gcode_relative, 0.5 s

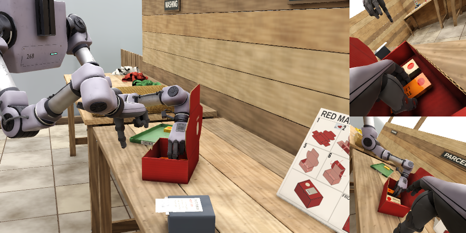R 561 -163 194, 5 38 -93, 12 92 38, 90, tips 15 -5 124, 25 99 126, 5 99 126, -11 40 66, -27 38 60. L 572 111 27, 1 -3 -100, -23 97 -3, 37, tips 16 -19 124, 23 -71 125, 5 -71 126, -12 -43 56, -28 -40 51. Base. Camera 1167 -1185 523, -41 88 -23, 91 42 1

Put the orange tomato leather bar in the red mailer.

T1 G91 G1 X0.0 Y0.0 Z0.0 A0.0 B0.0 C0.0 S89.5
T2 G91 G1 X1.1 Y-9.6 Z72.3 A0.0 B0.0 C0.0 S49.1
T2 M100 (thumb) -0.1 6.8 0.1
T2 M100 (index) 1.2 -7.8 0.2
T2 M100 (middle) 0.0 -8.8 0.3
T2 M100 (ring) -0.1 1.0 3.1
T2 M100 (little) -0.2 1.1 3.0
